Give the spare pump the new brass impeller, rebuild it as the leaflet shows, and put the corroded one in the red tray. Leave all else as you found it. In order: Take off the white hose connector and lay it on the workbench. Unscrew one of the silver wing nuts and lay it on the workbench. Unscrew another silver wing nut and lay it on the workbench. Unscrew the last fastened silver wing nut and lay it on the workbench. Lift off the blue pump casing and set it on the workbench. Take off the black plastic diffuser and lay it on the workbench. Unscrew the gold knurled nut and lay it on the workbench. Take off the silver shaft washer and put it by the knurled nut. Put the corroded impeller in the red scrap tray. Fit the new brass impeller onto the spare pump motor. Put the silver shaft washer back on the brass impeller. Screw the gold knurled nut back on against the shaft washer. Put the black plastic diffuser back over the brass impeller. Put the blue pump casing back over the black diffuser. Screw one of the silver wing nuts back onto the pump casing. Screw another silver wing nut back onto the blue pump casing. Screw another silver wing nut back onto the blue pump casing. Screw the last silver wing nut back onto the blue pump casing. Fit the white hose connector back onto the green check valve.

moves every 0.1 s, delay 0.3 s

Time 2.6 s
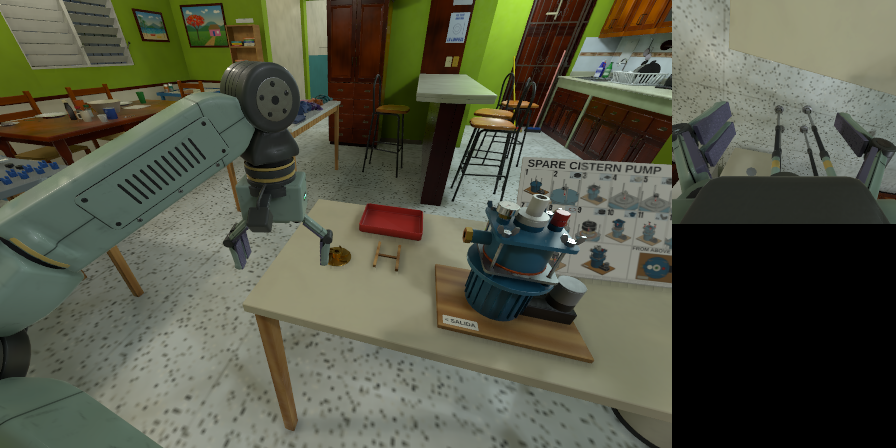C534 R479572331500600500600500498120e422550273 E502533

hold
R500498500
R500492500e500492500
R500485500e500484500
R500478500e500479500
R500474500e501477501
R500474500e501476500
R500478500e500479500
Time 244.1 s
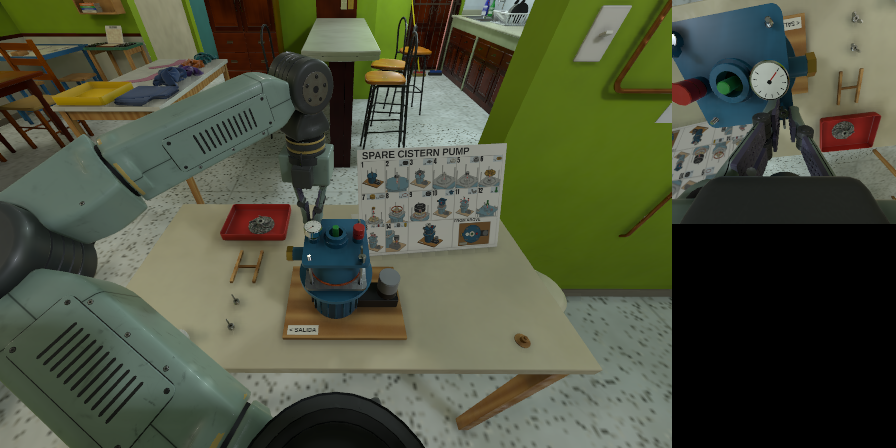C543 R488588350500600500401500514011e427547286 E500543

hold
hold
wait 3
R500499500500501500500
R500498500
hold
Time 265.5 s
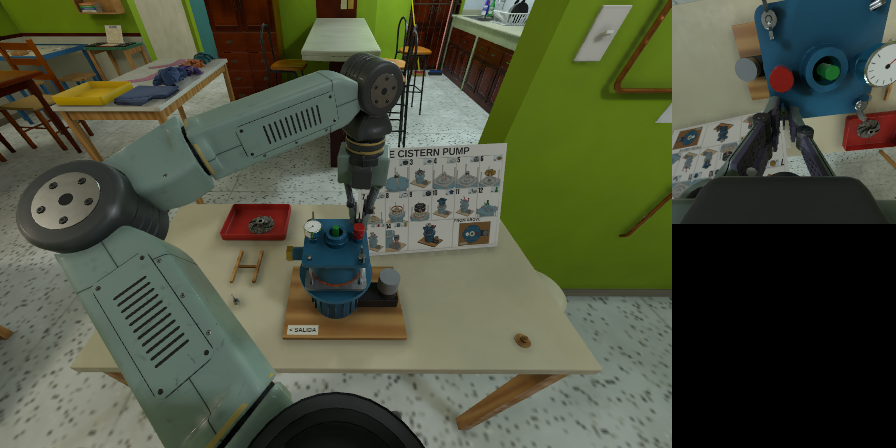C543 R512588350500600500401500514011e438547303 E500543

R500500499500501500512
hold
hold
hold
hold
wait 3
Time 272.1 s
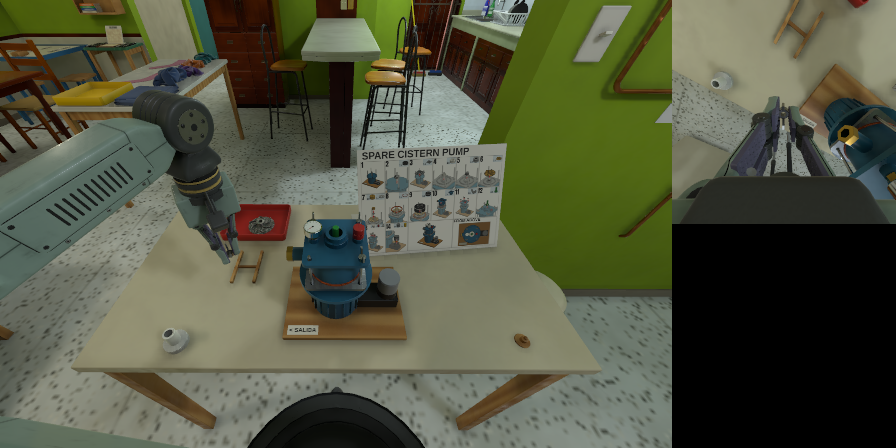C543 R452589333499600501586500551011e417548253 E500543

R561488487499509499500
R547501491499507499500
R531512494500505499500
R516520496500503499500
R505523499
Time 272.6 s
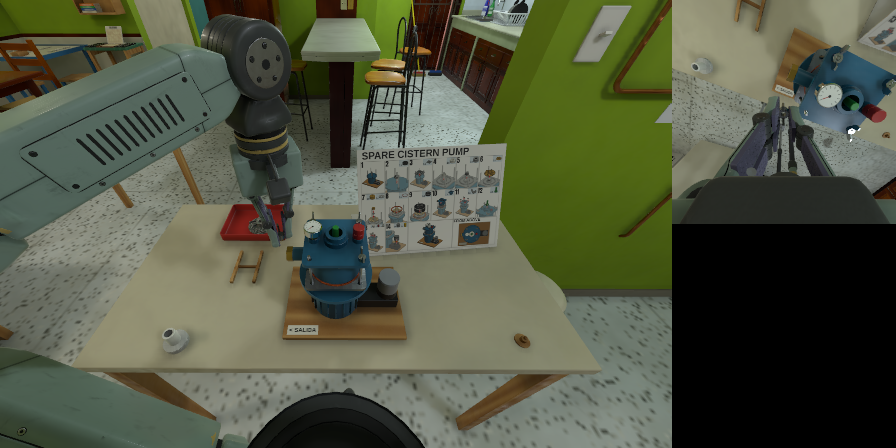C543 R483576327499600500594501535011e423539266 E500543

R501515500
hold
R500500500
hold
hold
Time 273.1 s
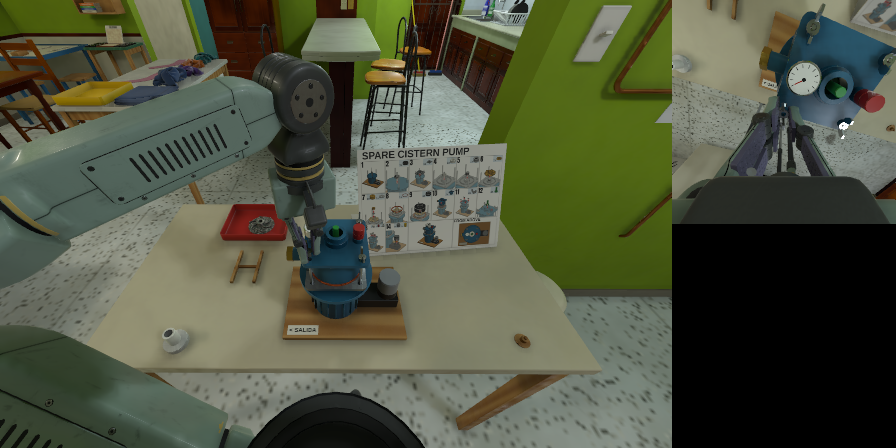C543 R489584326500600500595500532011e422542268 E500543

R500502501
R500504501
R500505500
R500505500
R499505500
R500504500e500499498
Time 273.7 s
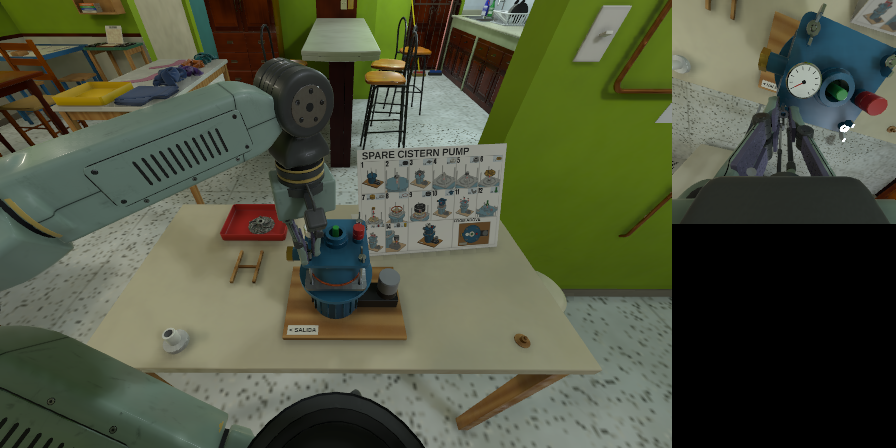C543 R489586326500600500595500532011e422543268 E500543

R500504500
R500505500
hold
R500500500
hold
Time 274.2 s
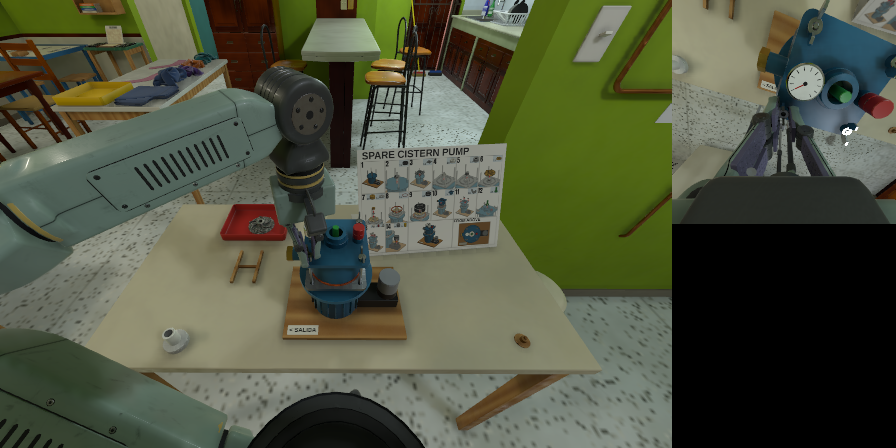C543 R489587326500600500595500532011e421543268 E500543

hold
hold
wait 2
R500500500500518500500
R500500500500532500514
R500499500500524500509
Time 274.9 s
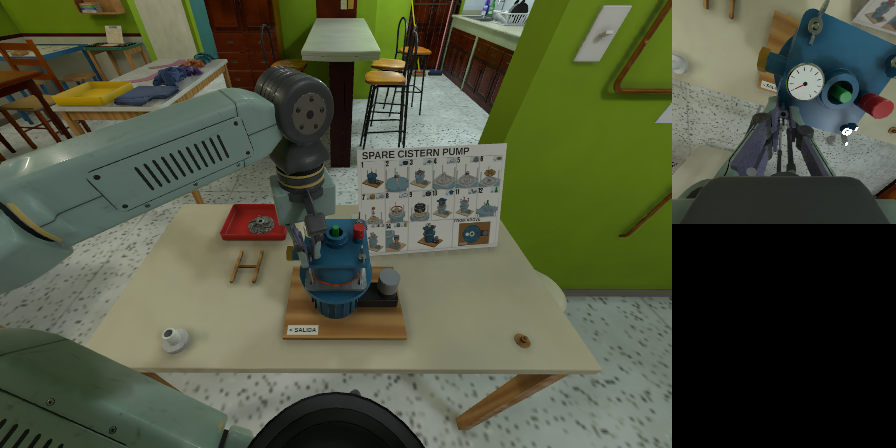C543 R489587326500600500595500532011e421543268 E500543

hold
hold
R500499500500500500514
R500495500
R499491498
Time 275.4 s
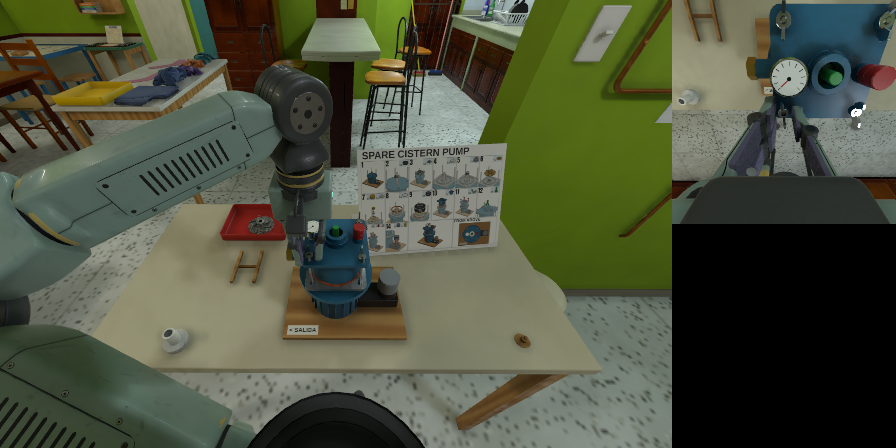C543 R489587326500600500600500501020e420549272 E500543

R495493490e498497489
R490498485e494502481
R481500489e492507479
R478500495e494503479
R494500491e499495485
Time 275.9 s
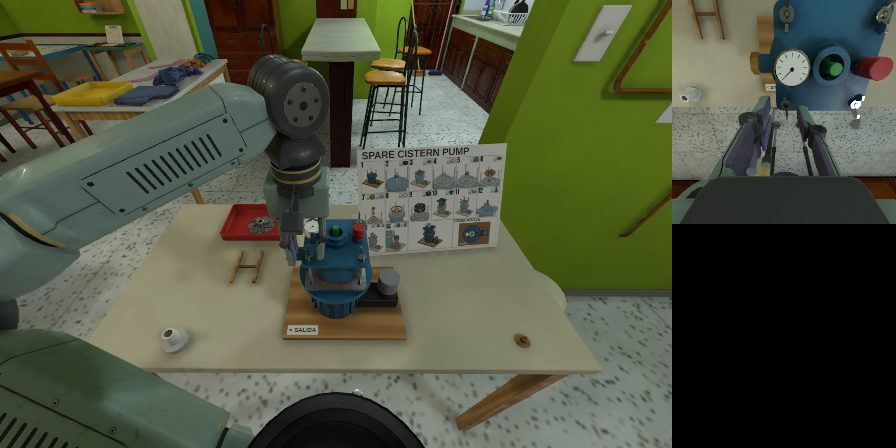C543 R486584322500600500600500501034e419548267 E500543

R514500484e503490495
R525500487e506488506
R524500498e508488514
R515500516e509491521
R503500528e507496521
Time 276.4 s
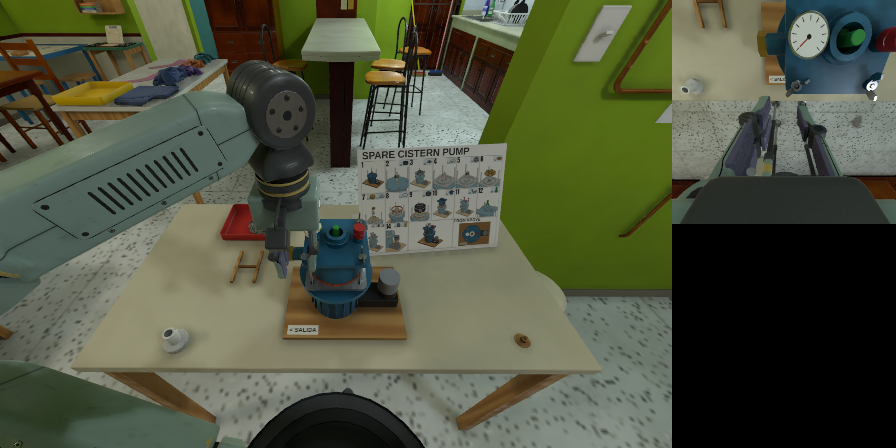C543 R487584317500600500600500501034e419546262 E500543

R492500517e500501504
R482501498e494502481
R474500492e492505473
R475500495e493508479
R493500491
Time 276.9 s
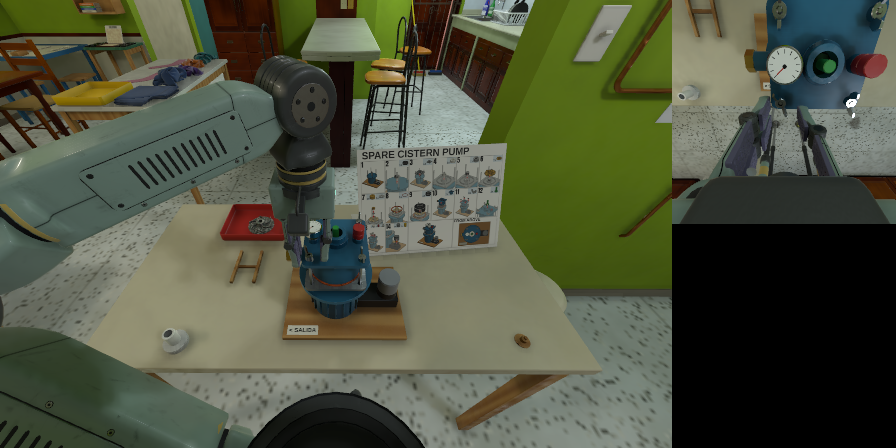C543 R487585322500600500600500501034e420544265 E500543

R514500484
R525500487e504495512
R524500497e506496520
R514500517e508495524
R503500528e507497522
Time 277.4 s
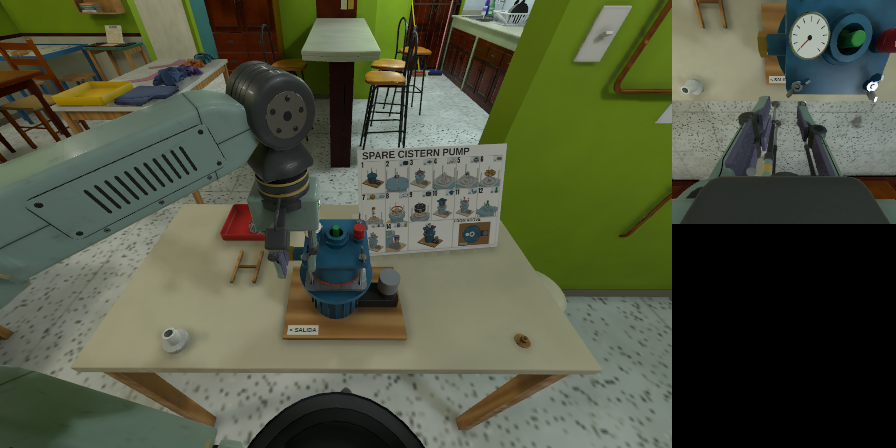C543 R487584317500600501600500501034e419545261 E500543

R492500516e500503504
R482501498
R474500492
R476500495
R494500491
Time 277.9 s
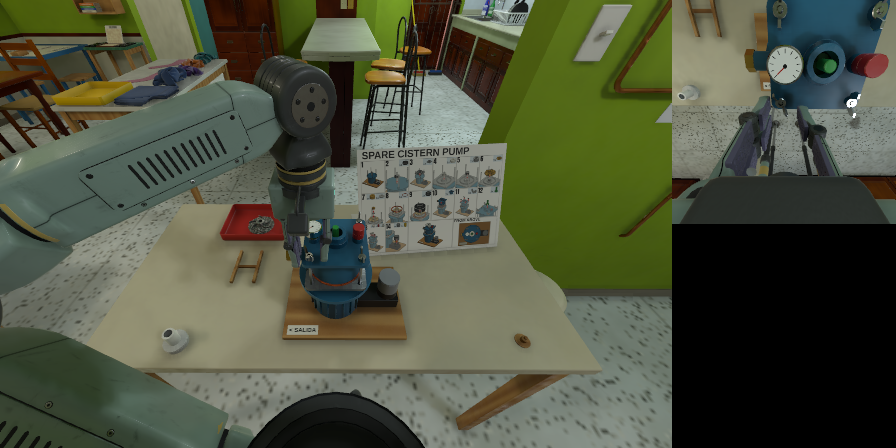C543 R487584322500600500600500501034e420545265 E500543

R514500484
R525500487e506487506
R524500497e508486512
R514500516e509490520
R504500528e507496522
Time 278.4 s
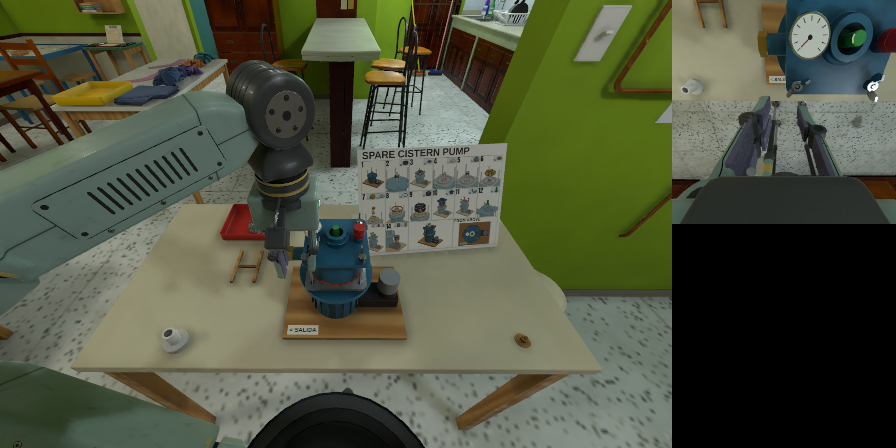C543 R487584317500600500600500501034e419546262 E500543

R493500517e500503505
R482501498e493509485
R474500492e490512478
R475500495
R494500491
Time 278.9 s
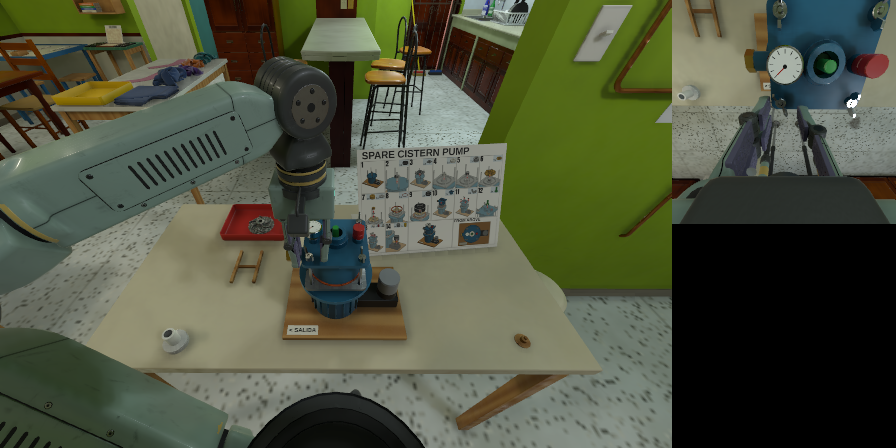C543 R487584322500600500600500501034e420544265 E500543

R514500484
R525500486
R525500497
R515500516e509489519
R503500528e508494519
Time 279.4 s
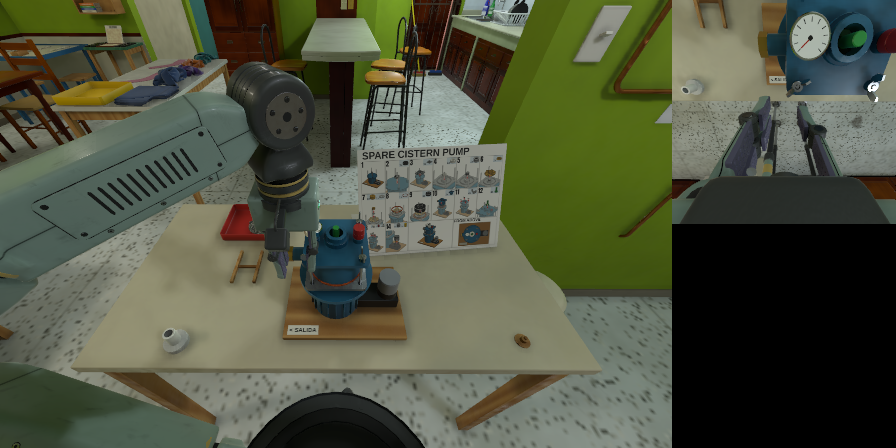C543 R487585317500600501600500501034e419546262 E500543

R492500516e500503504
R482501498e492509485
R474500492
R475500495
R493501491
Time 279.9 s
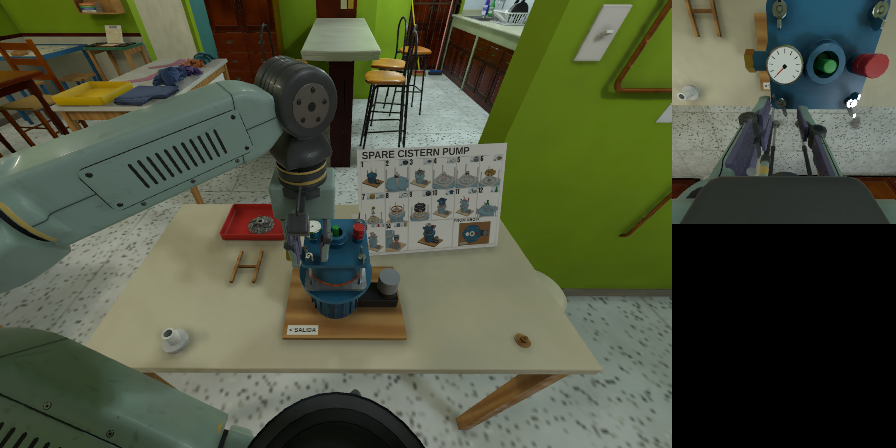C543 R487585322500600500600500501034e420544265 E500543

R514500484
R525499486
R524500497e509486513
R515501516e510488520
R504500529e507495521
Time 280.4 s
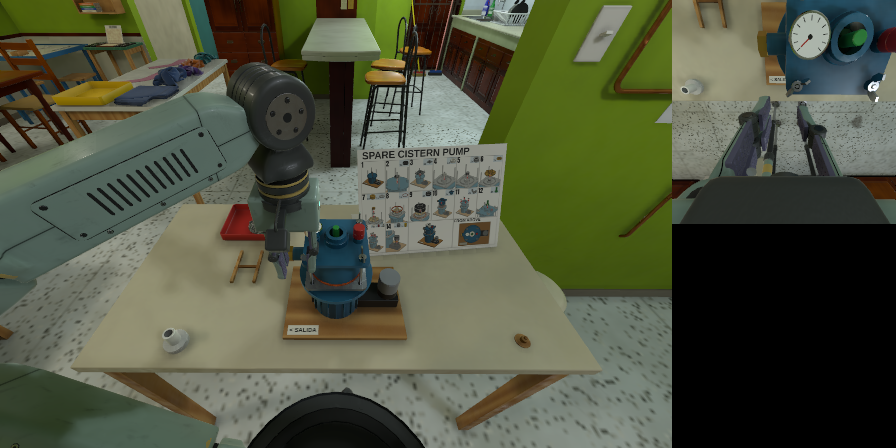C543 R487585317500600501600500501034e419545262 E500543

R492500517e500503505
R482501497
R474500492e491508475
R474500497e494503476
R482500500
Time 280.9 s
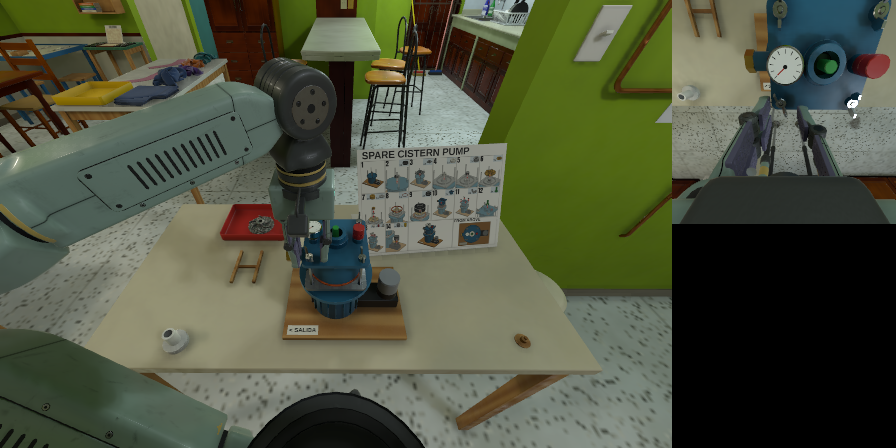C543 R487585322500600500600500501034e420544265 E500543

hold
hold
hold
R512500491
R523500483
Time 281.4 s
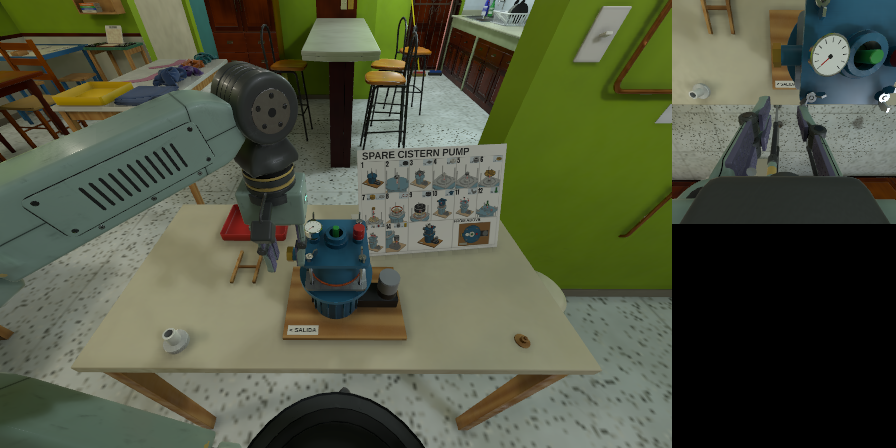C543 R480585321500600500600500501034e418545258 E500543

R526500486
R524500497e508488512
R514500516e509489519
R503500528e507495521
R492500517e500502505
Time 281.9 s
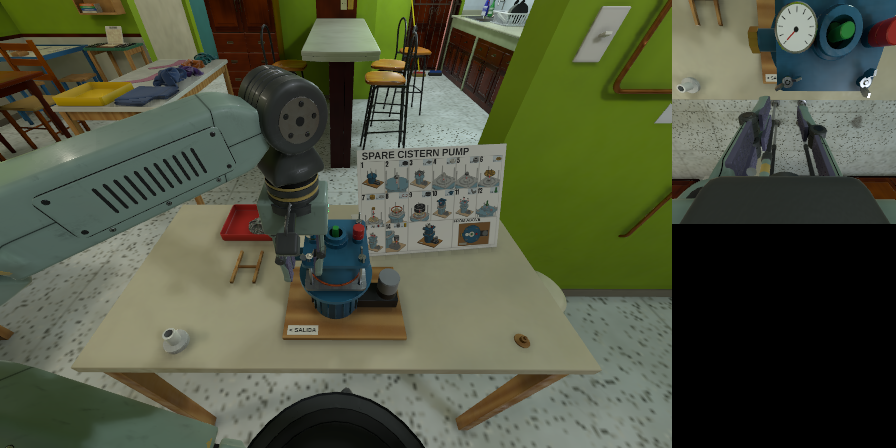C543 R490585317500600500600500501034e421541261 E500543

R482501499
R474500492
R475500494
R493500491
R514500484
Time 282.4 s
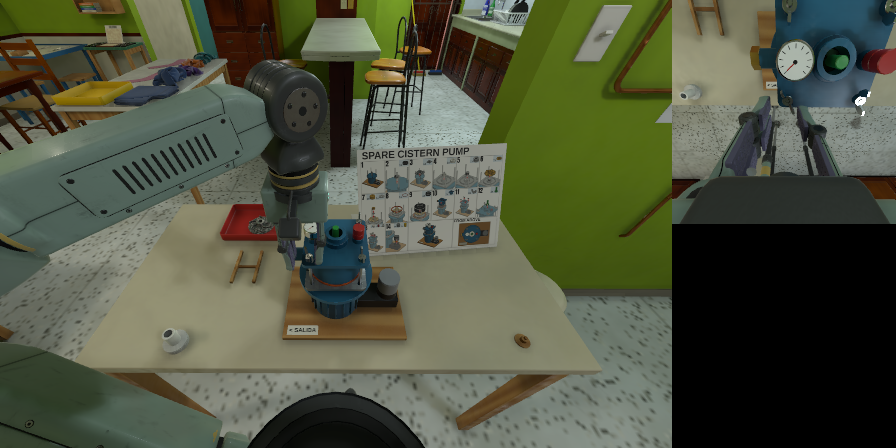C543 R484585322500600500600500501034e420543261 E500543

R525500487e507487505
R524500497
R514500516
R503500528
R492500517
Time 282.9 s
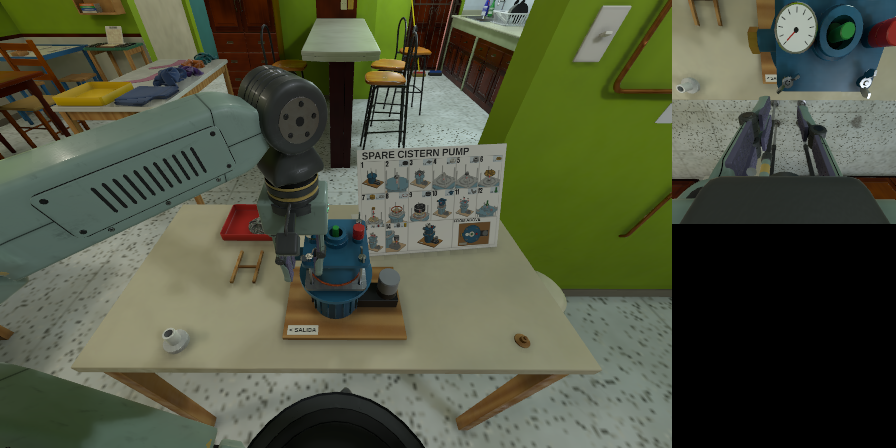C543 R490585317500600500600500501034e421541261 E500543

R482501499e493507485
R475500491
R475500494
R493500491
R514500484
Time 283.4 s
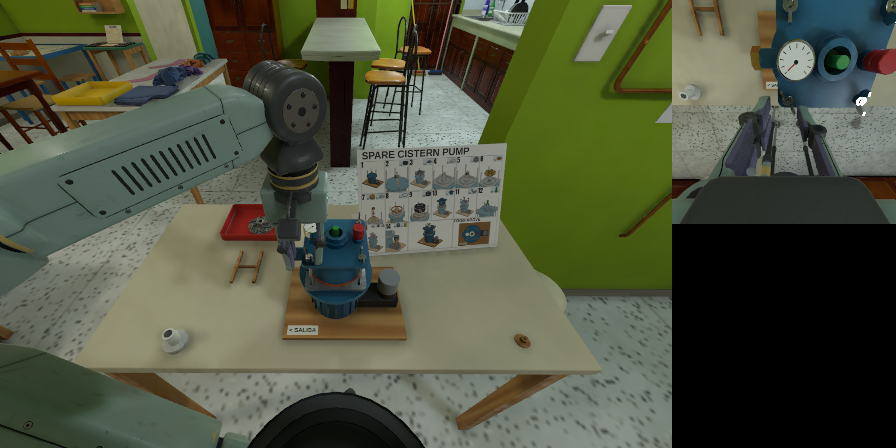C543 R484585322500600500600500501034e420543261 E500543

R525500487
R524500497e507495520
R515500516e505505532
R504500530499497499495
R497500525500485499500
